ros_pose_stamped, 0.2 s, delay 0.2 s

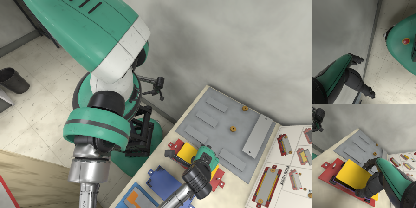R 404 -206 932, 0 0 -100, 53 85 0, 67, tips 15 2 125, 24 85 126, 7 85 126, -10 43 56, -22 42 51. L 96 308 605, -80 -2 -60, -51 -51 69, 96, tips 15 12 123, 21 -106 124, 4 -106 125, -13 -107 122, -28 -104 102. Base. Camera 275 -340 1574, -10 50 -86, 99 13 -4
right_pose: {position: {x: 0.4036, y: -0.2060, z: 0.9320}, orientation: {x: 0.274, y: 0.962, z: 0.002, w: 0.001}}
right_gripper: {position: 0.0674}
right_thumb: {thumb_x: 0.0151, thumb_y: 0.0024, thumb_z: 0.1246}
right_index: {index_x: 0.0239, index_y: 0.0848, index_z: 0.1257}
right_middle: {middle_x: 0.0068, middle_y: 0.0847, middle_z: 0.1256}
right_ring: {ring_x: -0.0098, ring_y: 0.0434, ring_z: 0.0556}
right_little: {little_x: -0.0222, little_y: 0.0415, little_z: 0.0507}
left_pose: {position: {x: 0.0962, y: 0.3080, z: 0.6047}, orientation: {x: 0.778, y: -0.441, z: -0.384, w: 0.229}}
left_gripper: {position: 0.0960}
left_thumb: {thumb_x: 0.0151, thumb_y: 0.0120, thumb_z: 0.1231}
left_index: {index_x: 0.0211, index_y: -0.1057, index_z: 0.1242}
left_middle: {middle_x: 0.0040, middle_y: -0.1062, middle_z: 0.1253}
left_ring: {ring_x: -0.0125, ring_y: -0.1069, ring_z: 0.1215}
left_little: {little_x: -0.0281, little_y: -0.1044, little_z: 0.1022}
base: {forward: 0.0000, left: 0.0000, turn_left: 0.000}

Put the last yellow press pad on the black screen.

right_pose: {position: {x: 0.4030, y: -0.2063, z: 0.9127}, orientation: {x: 0.270, y: 0.963, z: 0.002, w: 0.001}}
right_gripper: {position: 0.0524}
right_thumb: {thumb_x: 0.0158, thumb_y: 0.0168, thumb_z: 0.1251}
right_index: {index_x: 0.0234, index_y: 0.0784, index_z: 0.1256}
right_middle: {middle_x: 0.0065, middle_y: 0.0770, middle_z: 0.1245}
right_ring: {ring_x: -0.0099, ring_y: 0.0428, ring_z: 0.0559}
right_little: {little_x: -0.0217, little_y: 0.0417, little_z: 0.0514}
left_pose: {position: {x: 0.0963, y: 0.3080, z: 0.6048}, orientation: {x: 0.778, y: -0.441, z: -0.384, w: 0.228}}
base: {forward: 0.0000, left: -0.0001, turn_left: 0.000}
